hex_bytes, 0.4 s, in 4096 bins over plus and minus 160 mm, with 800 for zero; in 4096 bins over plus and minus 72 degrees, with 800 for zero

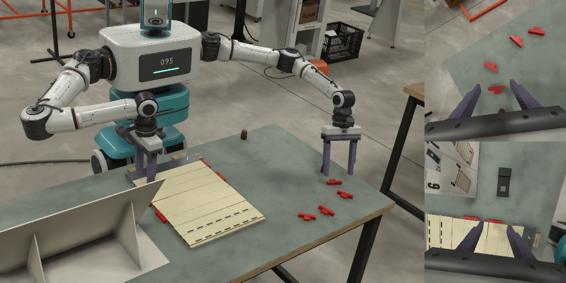R -140 907 1293, 0 100 0, -56 0 83, 64. L 524 947 1467, 6 95 -31, -98 0 -19, 81. Base. Camera 1006, 4 50 86, 100 -8 0

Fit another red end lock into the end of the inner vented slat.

8008008008008008007F477480B9CF8008008005D6800800800
